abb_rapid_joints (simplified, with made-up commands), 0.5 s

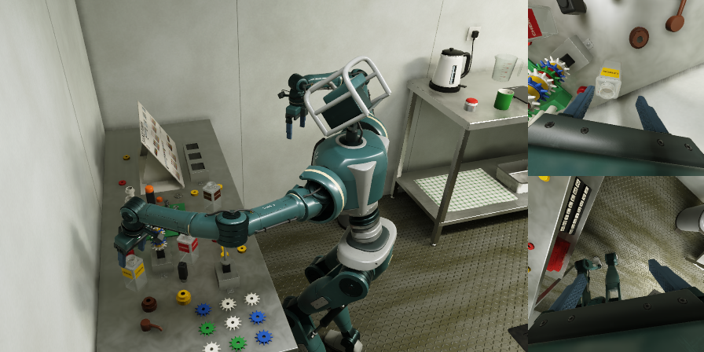R joints 128 59 -102 122 -63 98 -118, 345 -233 283, 0 0 -100, 0 -100 0, 110. L joints 116 71 -121 65 -78 73 -8, 508 580 167, 25 1 -97, -2 100 0, 74. Torso joints 362. Base. Camera -373 1254 1157, 42 -72 -56, -86 -51 0
T_ROB_R: MoveAbsJ [127.7,59.4,-101.9,121.5,-63.0,98.0,-118.0], v10, fine, tool0;
T_ROB_R: g_MoveTo 110.0;
T_ROB_L: MoveAbsJ [115.8,70.8,-121.5,65.0,-77.7,72.6,-7.7], v10, fine, tool0;
T_ROB_L: g_MoveTo 74.0;
Set_torso [362.2];
Set_base [0.0,0.0,0.0];

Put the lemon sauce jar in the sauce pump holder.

T_ROB_L: MoveAbsJ [114.4,69.5,-121.5,63.6,-77.3,71.0,-5.4], v20, fine, tool0;
Set_base [-0.1,-0.1,0.0];
